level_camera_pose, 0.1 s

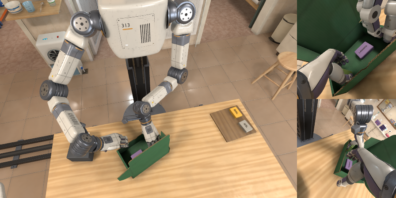R -202 830 288, 0 100 0, 87 0 49, 89, tips 15 -5 124, 21 99 125, 4 99 125, -12 99 122, -28 98 106. L -33 913 336, 0 100 0, -39 0 92, 40, tips 15 -19 124, 21 -74 125, 4 -73 125, -12 -74 122, -28 -77 109. Base. Camera 1762, -3 82 56, 100 4 0
R449707322500600500587500549089t500500500i500500500m500500500r500500500l500500500 L492728334500600500461500592040t500500500i500500500m500500500r500500500l500500500 B500500500

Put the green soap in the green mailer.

Rl500501499 L491723334499600500467500594040t500499500
